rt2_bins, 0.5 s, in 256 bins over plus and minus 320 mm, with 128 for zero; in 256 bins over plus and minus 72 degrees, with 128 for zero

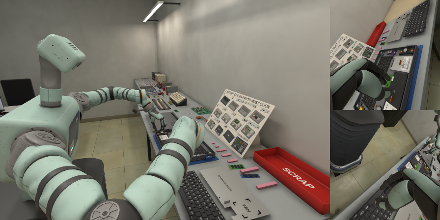R 459 -231 125, 8 -25 -97, -13 96 -26, 20, tips 13 23 104, 17 56 105, 3 55 105. L 491 188 123, 1 0 -100, -83 56 -1, 16, tips 13 -25 104, 17 -54 106, 4 -54 105. Base. Camera 302 -684 534, 24 92 -32, 96 -27 -3

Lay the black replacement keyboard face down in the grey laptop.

0 130 133 117 110 126 180 193 128 128 128 128 128 128 128 128 128 115 150 143 128 129 96 204 128 128 128 128 128 128 128 128 128 128 128 128
